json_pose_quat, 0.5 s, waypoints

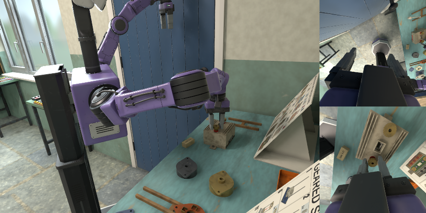R 506 -214 96, 0 0 -100, 94 -35 0, 32. L 509 300 503, 0 0 -100, 0 -100 0, 94. Base. Camera 25 -925 543, 29 88 -37, 94 -34 -8
{"right": {"position": [0.506, -0.214, 0.096], "rotation": [0.001, 0.821, 0.570, 0.002], "gripper": 0.032}, "left": {"position": [0.509, 0.300, 0.503], "rotation": [0.001, -1.000, 0.001, -0.001], "gripper": 0.094}, "base": [0.000, 0.000, 0.000]}

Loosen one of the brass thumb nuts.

{"right": {"position": [0.506, -0.214, 0.097], "rotation": [0.003, 1.000, -0.024, 0.001]}, "left": {"position": [0.508, 0.300, 0.503]}}
